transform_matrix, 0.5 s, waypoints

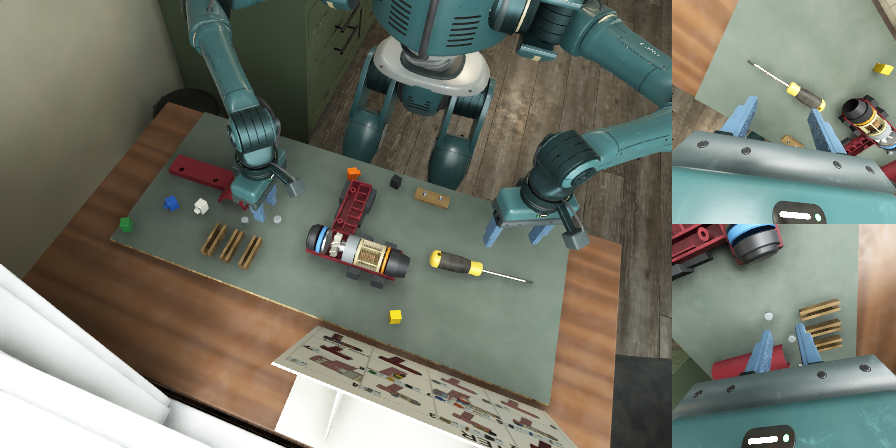R 547 -181 99, 1 0 -100, 100 -7 1, 32. L 477 260 156, 0 0 -100, 44 -90 1, 72. Base. Camera 973 99 839, -51 -16 -85, -36 93 3
right matrix: 0.072 0.997 0.006 0.547 0.997 -0.072 -0.002 -0.181 -0.002 0.006 -1.000 0.099; gripper: 0.032
left matrix: 0.897 0.442 0.003 0.477 0.442 -0.897 -0.005 0.260 0.001 0.005 -1.000 0.156; gripper: 0.072
base: 0.000 0.000 0.000

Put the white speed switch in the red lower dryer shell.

right matrix: 0.196 0.981 0.007 0.551 0.981 -0.196 0.001 -0.329 0.002 0.007 -1.000 0.080
left matrix: 0.897 0.442 0.003 0.477 0.442 -0.897 -0.005 0.261 0.000 0.005 -1.000 0.156
base: 0.000 0.000 0.001
